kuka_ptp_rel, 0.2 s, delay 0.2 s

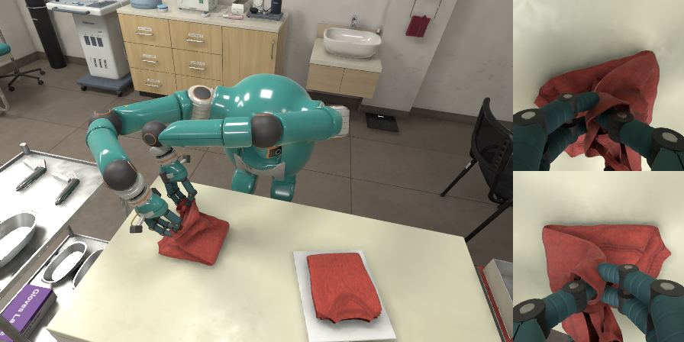R joints 108 70 -63 91 -66 87 -43, 536 -160 855, -16 36 -92, -3 -93 -36, 0, tips 0 -6 143, 12 6 144, -12 6 145. L joints 145 1 -91 60 -73 101 162, 428 -163 855, 13 36 -92, 21 90 38, 0, tips 0 5 141, 12 -7 144, -12 -7 145. Torso joints 319. Base. Camera 1024 156 1545, -75 -14 -64, -22 97 5

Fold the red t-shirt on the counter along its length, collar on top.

R: PTP_REL {A1 -2.35, A2 1.02, A3 0.42, A4 -0.04, A5 0.42, A6 -1.63, A7 -2.39}
L: PTP_REL {A1 -0.98, A2 -3.72, A3 -1.11, A4 -5.29, A5 -0.52, A6 0.57, A7 -1.84}
